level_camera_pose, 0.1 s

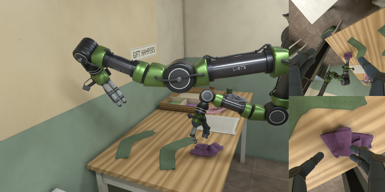R 259 619 1141, 7 100 5, 81 -8 58, 59, tips 0 -39 145, 12 37 146, -12 37 146. L -135 283 889, 47 88 -2, -36 21 91, 100, tips 0 59 145, 12 -58 147, -12 -58 147. Base. Camera 1500, -2 29 96, 100 8 0
R565655535507600505581492558059t500500500i500500500m500500500 L466571472547588498464521591100t500500500i500500500m500500500 B500500500

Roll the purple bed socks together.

R564660534510599509576487564060t500499500
